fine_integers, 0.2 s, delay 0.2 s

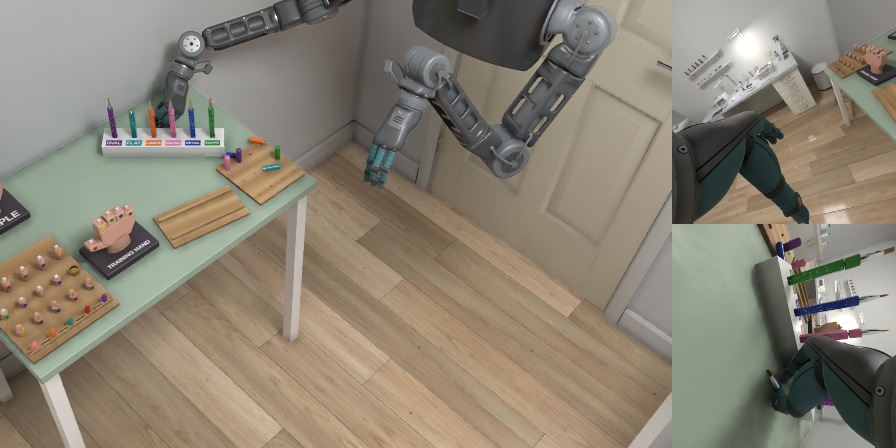R 409 -685 775, 47 -44 -76, 69 72 0, 10, tips 15 29 124, 15 64 125, 6 44 74, -10 40 66. L 460 -3 1068, 0 0 -100, -100 0 0, 96, tips 15 12 123, 21 -106 124, 4 -106 125, -13 -107 122. Base. Camera 1612 474 2301, -58 -29 -76, -52 85 7
40885,-68519,77499,9247,22899,-3317,1027,1491,2884,12417,1501,6447,12531,625,4377,7445,-1002,3994,6630,45973,-277,106793,-22211,22214,7,9600,1505,1197,12309,2111,-10565,12424,396,-10618,12530,-1255,-10689,12154,0,0,0

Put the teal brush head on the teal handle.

40880,-68531,77219,9256,22909,-3336,484,1539,3292,12408,1602,6039,12526,615,4364,7360,-1005,3994,6639,45957,-277,106811,-22214,22218,7,9600,1504,1197,12309,2111,-10565,12424,396,-10618,12530,-1255,-10690,12154,1,18,0
